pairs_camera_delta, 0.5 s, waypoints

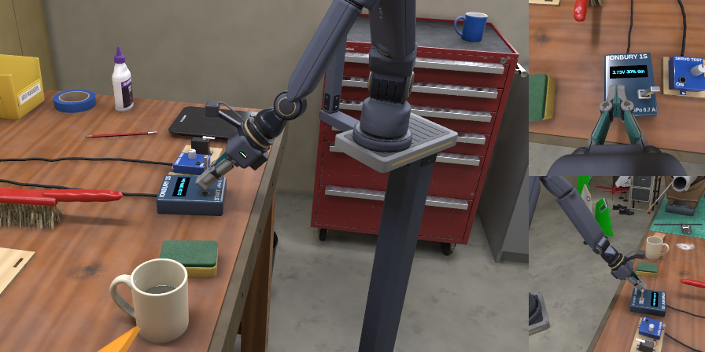R -115 9 1052, -71 60 36, 2 -50 87, 0. Camera 604, 3 -87 -50

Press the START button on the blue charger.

position x=+0 y=-9 z=-5 grip=+1
